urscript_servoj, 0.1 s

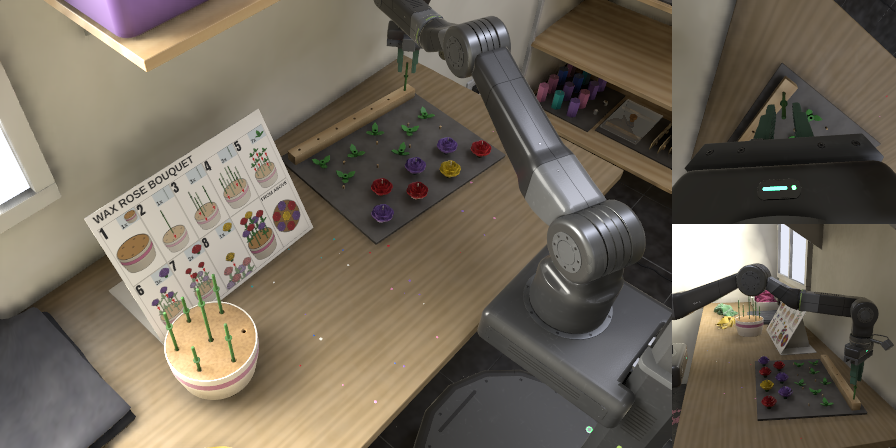R joints 22 79 15 0 86 32, 749 -353 932, 0 0 -100, -81 -59 0, 24. Torso joints 525. Base. Camera -121 824 1988, 45 -47 -76, -72 -69 0
servoj([0.3884, 1.3853, 0.2588, -0.0007, 1.4966, 0.5509])
rq_move(200)
set_torso([0.525])
set_base([0.000, 0.000, 0.0000])

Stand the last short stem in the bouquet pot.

servoj([0.3883, 1.3884, 0.2634, -0.0007, 1.4873, 0.5511])
